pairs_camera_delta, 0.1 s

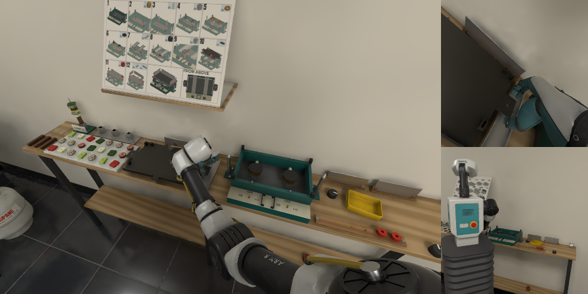R -64 86 839, 0 76 65, 20 -64 74, 52, tips 15 13 125, 24 81 126, 6 79 126, -10 40 66, -22 39 60. Base. Head -28 40. Camera 662, 1 -76 -65

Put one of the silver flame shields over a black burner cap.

position x=+3 y=-2 z=-11 rotation rx=+0.0 ry=-7.6 rz=-6.5 grip=-21 thumb thumb_x=+0 thumb_y=+11 thumb_z=+0 index index_x=+0 index_y=-12 index_z=+0 middle middle_x=+0 middle_y=-13 middle_z=+0 ring ring_x=+0 ring_y=+0 ring_z=+0 little little_x=+0 little_y=+0 little_z=-1 | base forward=+0 left=+0 turn_left=+0.0
